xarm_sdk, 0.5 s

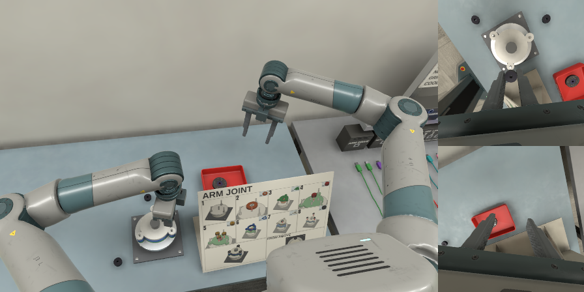R 646 -220 228, 0 0 -100, -59 -80 0, 68. L 450 116 188, 0 0 -100, 91 -42 0, 25. Base. Camera 59 170 1079, 54 -24 -80, -29 -95 9
right.set_servo_cartesian([646.2, -220.5, 228.3, 180.0, -0.1, -36.5])
right.set_gripper_position(455)
left.set_servo_cartesian([449.5, 116.4, 188.3, 179.9, -0.1, 65.2])
left.set_gripper_position(164)
base.move(0.0, 0.0, 0.0)

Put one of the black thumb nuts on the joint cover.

right.set_servo_cartesian([646.4, -219.9, 228.3, 179.9, -0.1, -36.5])
left.set_servo_cartesian([445.3, 113.5, 125.3, 180.3, 0.1, 66.6])
left.set_gripper_position(2)
base.move(0.1, -0.1, 0.0)
